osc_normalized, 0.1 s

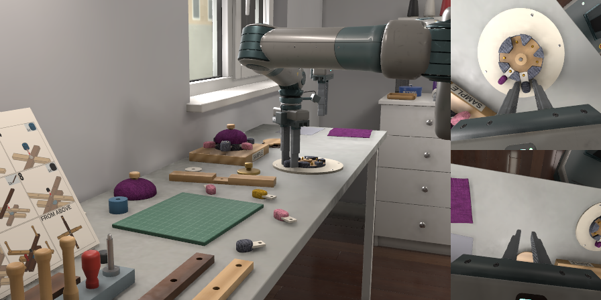R 654 -448 931, 0 0 -100, -20 98 0, 27. L 587 -74 822, 0 0 -100, -89 45 0, 35. Base. Camera -184 1384 1195, 56 -80 -20, -82 -57 -1

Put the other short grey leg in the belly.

[0.000, 0.000, 0.000, 0.000, 0.000, 0.000, 0.57, 0.001, 0.001, 0.018, 0.000, 0.000, 0.000, 0.45, 0.000, 0.000, 0.000]
